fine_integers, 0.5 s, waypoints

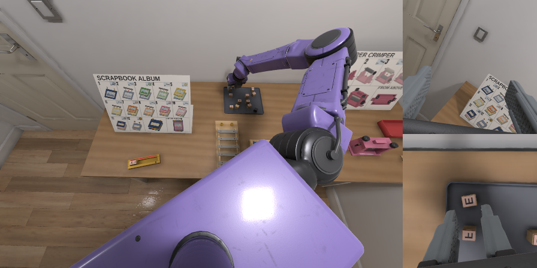R 532 -529 861, 30 -12 -95, -39 -92 0, 30. L 330 435 1261, 96 -27 -7, -23 -92 32, 94. Base. Head -33 64. Camera 102 -34 1528, 36 -24 -90, -54 -84 0
53208,-52949,86131,29833,-6000,4903,3021,33046,43527,126061,20443,520,18224,9400,0,0,0,-5756,11217

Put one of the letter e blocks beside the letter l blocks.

53780,-53295,84625,29765,-5964,4845,2721,33060,43550,126046,20438,522,18218,9400,36,4,-4,-5732,11209
